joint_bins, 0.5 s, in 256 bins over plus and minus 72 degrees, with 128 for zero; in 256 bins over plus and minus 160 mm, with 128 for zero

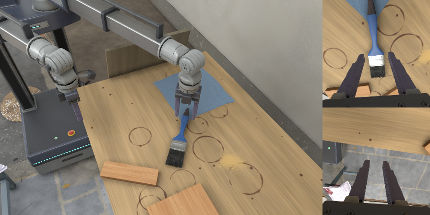R joints -27 129 162 0 -90 114, 668 143 907, 0 -1 -100, 100 5 0, 27. L joints 23 209 235 0 -90 -62, 830 497 907, 0 0 -100, 64 77 0, 50. Torso joints 657. Camera 1316 160 1602, -60 29 -75, 43 90 1

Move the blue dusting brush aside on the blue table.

128 128 128 128 128 128 86 128 128 128 128 128 128 159 88
